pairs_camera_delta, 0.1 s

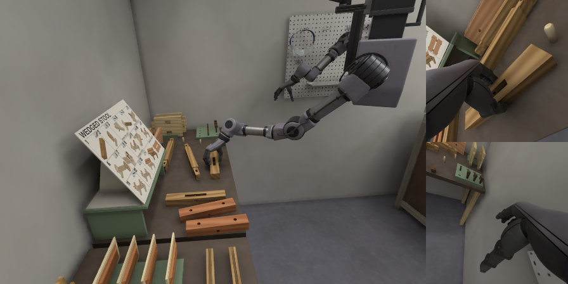R 496 -299 1573, 5 91 40, -87 -16 48, 96, tips 15 -12 123, 26 105 124, 5 106 125, -16 106 122, -40 102 103. L 5 114 1216, 6 99 16, 100 -6 1, 38, tips 15 -19 124, 23 -71 126, 5 -72 125, -13 -72 122, -32 -66 110. Base. Camera 1416, -5 -91 -40

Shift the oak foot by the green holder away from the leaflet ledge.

R: position x=+0 y=+0 z=+0 thumb thumb_x=+0 thumb_y=+0 thumb_z=+0 index index_x=+0 index_y=+0 index_z=+0 | L: position x=-1 y=-5 z=-2 rotation rx=+0.0 ry=+0.0 rz=+0.1 grip=-15 thumb thumb_x=+3 thumb_y=-34 thumb_z=-10 index index_x=-1 index_y=+19 index_z=-5 middle middle_x=+0 middle_y=+10 middle_z=-3 ring ring_x=+0 ring_y=+4 ring_z=-1 little little_x=+0 little_y=+0 little_z=+0 | base forward=+0 left=+0 turn_left=+0.0
